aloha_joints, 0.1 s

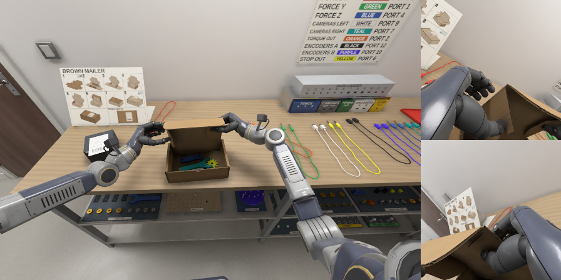R joints 31 38 -38 73 94 -49 5, 624 -61 1053, 3 97 -25, 98 2 18, 3, tips 15 31 123, 21 48 125, 5 50 125, -12 55 120, -27 51 109. L joints 60 78 -113 94 95 19 57, 595 123 1058, 34 -92 -21, -93 -31 -18, 50, tips 16 -13 124, 21 -78 125, 4 -78 125, -12 -79 121, -27 -81 109. Torso joints 608. Base. Head -5 44. Camera 113 -6 1473, 71 -6 -70, -9 -100 0
[1.041, 1.359, -1.972, 1.636, 1.651, 0.336, 0.990, 0.52, 0.016, -0.013, 0.124, 0.021, -0.078, 0.125, 0.004, -0.078, 0.125, -0.012, -0.079, 0.121, -0.027, -0.081, 0.109, 0.533, 0.667, -0.664, 1.266, 1.642, -0.848, 0.093, 0.03, 0.015, 0.031, 0.123, 0.021, 0.048, 0.125, 0.005, 0.050, 0.125, -0.012, 0.055, 0.120, -0.027, 0.051, 0.109, 0.608, 0.000, 0.000, 0.000, -0.088, 0.769]

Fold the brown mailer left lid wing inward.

[0.940, 1.502, -2.088, 1.521, 1.281, 0.450, 1.493, 0.52, 0.015, -0.014, 0.124, 0.021, -0.078, 0.125, 0.004, -0.078, 0.125, -0.012, -0.079, 0.121, -0.027, -0.081, 0.109, 0.529, 0.663, -0.665, 1.253, 1.642, -0.847, 0.080, 0.00, 0.016, 0.060, 0.111, 0.018, 0.027, 0.113, 0.005, 0.038, 0.118, -0.012, 0.055, 0.120, -0.025, 0.050, 0.109, 0.610, 0.000, 0.000, 0.000, -0.090, 0.769]
